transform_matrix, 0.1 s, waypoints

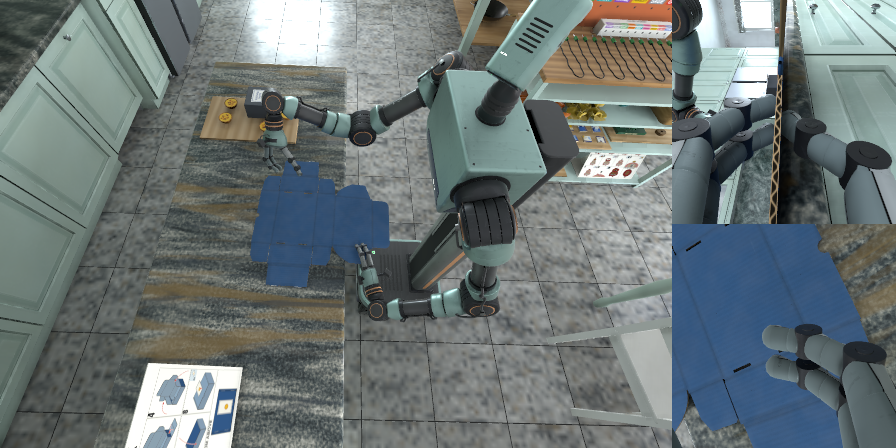R 609 -122 1023, 1 50 -87, 90 -39 -21, 73, tips 0 -96 132, 12 -5 136, -12 -5 136. L 297 115 874, 28 -96 1, 6 0 -100, 0, tips 0 4 143, 12 -11 145, -12 -11 146. Base. Camera 411 539 1910, -2 -45 -89, -100 -2 3
right matrix: 0.439 0.898 0.011 0.609 0.776 -0.386 0.500 -0.122 0.453 -0.211 -0.866 1.023; gripper: 0.073; thumb: 0.000 -0.096 0.132; index: 0.012 -0.005 0.136; middle: -0.012 -0.005 0.136
left matrix: -0.958 0.055 0.280 0.297 -0.281 0.003 -0.960 0.115 -0.054 -0.998 0.013 0.874; gripper: 0.000; thumb: 0.000 0.004 0.143; index: 0.012 -0.011 0.145; middle: -0.012 -0.011 0.146
base: 0.000 0.000 0.000

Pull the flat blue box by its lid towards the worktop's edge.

right matrix: 0.436 0.900 0.011 0.612 0.778 -0.383 0.498 -0.120 0.452 -0.208 -0.867 1.020; index: 0.012 -0.005 0.137; middle: -0.012 -0.005 0.137
left matrix: -0.958 0.054 0.280 0.292 -0.280 0.004 -0.960 0.114 -0.053 -0.999 0.011 0.873; thumb: 0.000 -0.008 0.137; index: 0.012 0.001 0.141; middle: -0.012 0.002 0.141
